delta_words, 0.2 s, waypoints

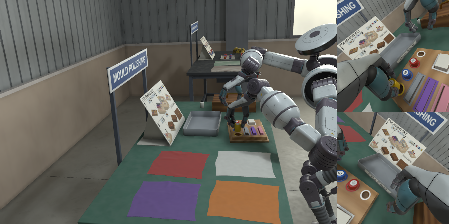R 350 607 1939, 0 100 0, -100 0 2, 48, tips 21 24 153, 30 92 154, 6 92 154. L 335 643 1672, 0 100 0, 82 0 -57, 26, tips 21 -33 153, 30 -79 155, 6 -80 154. Base. Camera 733, -2 31 95, 100 6 0

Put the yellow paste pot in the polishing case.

R right 0 open 1t500500500i500500500m500500500 L right 1 down 12 away 1 tipaway 0 close 15t501490498i500508498m500503499 B500500500
